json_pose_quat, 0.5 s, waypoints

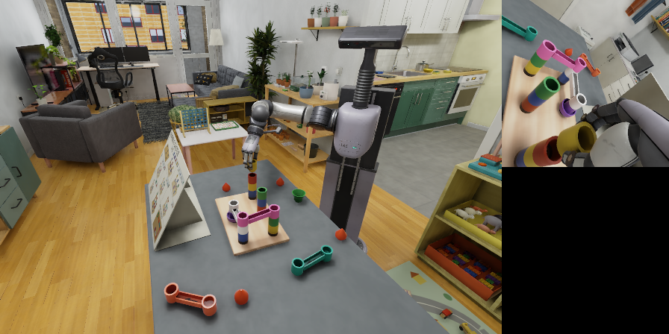R 467 -308 180, 0 0 -100, 100 7 0, 27, tips 14 19 104, 20 59 105, 5 58 105, -8 35 47. Base. Camera 1173 123 636, -74 -46 -49, -52 85 0
{"arm": {"position": [0.467, -0.308, 0.180], "rotation": [0.000, 0.682, 0.731, 0.000], "gripper": 0.027, "thumb": [0.014, 0.019, 0.104], "index": [0.020, 0.059, 0.105], "middle": [0.005, 0.058, 0.105], "ring": [-0.008, 0.035, 0.047]}, "base": [0.000, 0.000, 0.000]}

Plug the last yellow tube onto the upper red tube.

{"arm": {"position": [0.464, -0.310, 0.166], "rotation": [0.004, 0.682, 0.732, 0.006], "gripper": 0.012, "thumb": [0.016, 0.043, 0.096], "index": [0.018, 0.045, 0.101], "middle": [0.005, 0.046, 0.101], "ring": [-0.008, 0.036, 0.047]}}
